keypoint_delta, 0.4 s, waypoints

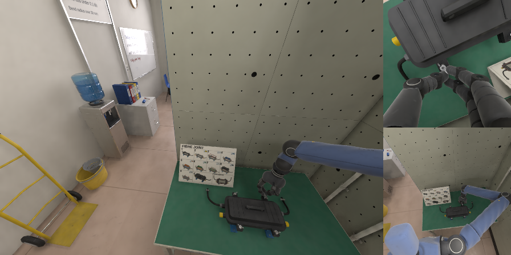R 455 792 425, -6 100 -3, -81 -3 58, 0, tips 0 -8 175, 15 6 177, -15 4 177. Base. Camera 932, 0 57 82, 100 1 0

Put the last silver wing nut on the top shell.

R500504499500500502500500502t500508497i500492496m500495498 B500500500
